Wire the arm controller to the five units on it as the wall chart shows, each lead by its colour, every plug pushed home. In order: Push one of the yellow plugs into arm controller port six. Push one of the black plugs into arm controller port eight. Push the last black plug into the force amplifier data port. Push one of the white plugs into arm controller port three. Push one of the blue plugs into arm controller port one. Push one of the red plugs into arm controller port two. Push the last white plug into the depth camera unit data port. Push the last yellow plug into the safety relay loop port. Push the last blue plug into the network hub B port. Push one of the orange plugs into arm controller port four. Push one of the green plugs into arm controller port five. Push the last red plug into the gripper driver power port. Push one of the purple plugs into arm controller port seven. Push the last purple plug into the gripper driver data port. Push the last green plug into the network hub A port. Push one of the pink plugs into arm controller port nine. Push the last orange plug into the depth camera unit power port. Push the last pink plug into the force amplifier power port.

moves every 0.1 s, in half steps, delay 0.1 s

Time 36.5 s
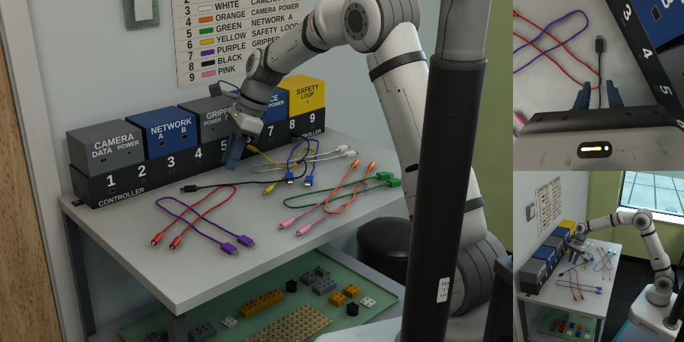C525 R481636539462592491475499597028e548544471

R415510485497506505500
R431516488499506504500
R458516492
R477514495
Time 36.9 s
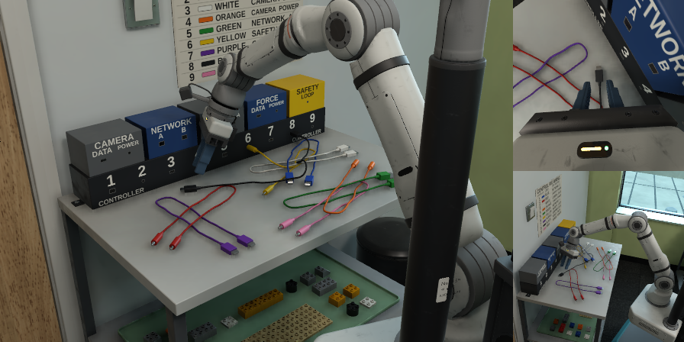C525 R463637536458591492480500598028e540548472

R491510499
hold
hold
hold
hold
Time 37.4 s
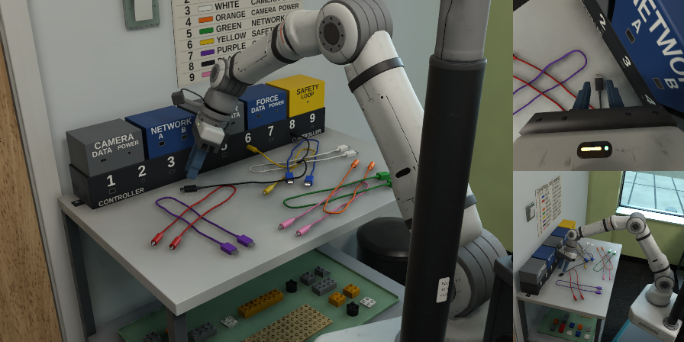C525 R461639535458590492480500598028e539548473

R502510499
R503520501498502501500
R503530501
R501532502
R501528502
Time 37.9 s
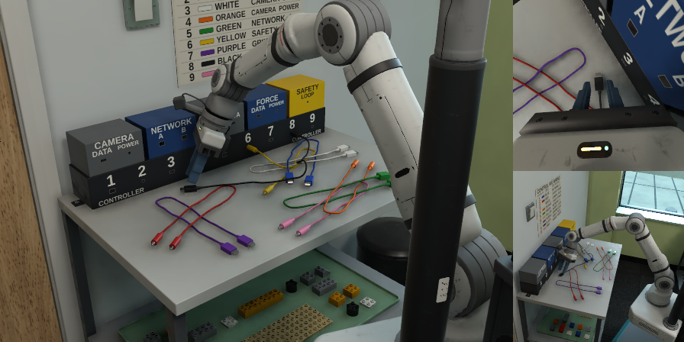C525 R462643536458590491481500598028e538549474

R502522499
R502514499
R500508500
R500504500
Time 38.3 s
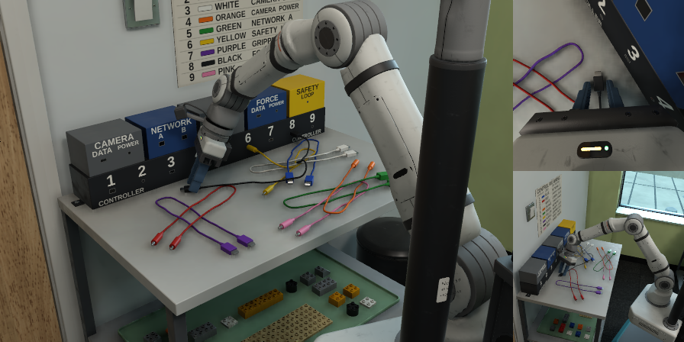C525 R462648536458590491481500598028e537551476

hold
R500500500
R500500500500500500472
hold
